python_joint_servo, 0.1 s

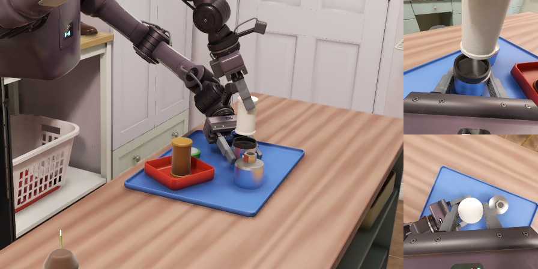R joints 118 30 -113 104 -65 -1 -26, 565 -87 167, 43 7 -90, 17 -98 1, 44. L joints 45 32 -70 92 -16 -8 -127, 568 -84 32, 48 -79 -39, -85 -52 0, 58. Torso joints 710. Base. Camera 602 -1488 591, -9 94 -34, 99 11 5
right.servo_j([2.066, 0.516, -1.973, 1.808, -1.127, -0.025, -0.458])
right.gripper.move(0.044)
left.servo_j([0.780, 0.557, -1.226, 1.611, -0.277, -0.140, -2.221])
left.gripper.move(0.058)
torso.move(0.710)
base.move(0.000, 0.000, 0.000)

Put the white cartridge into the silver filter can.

right.servo_j([2.037, 0.507, -1.979, 1.806, -1.098, -0.052, -0.468])
right.gripper.move(0.039)
left.servo_j([0.780, 0.558, -1.225, 1.614, -0.276, -0.140, -2.221])
left.gripper.move(0.048)
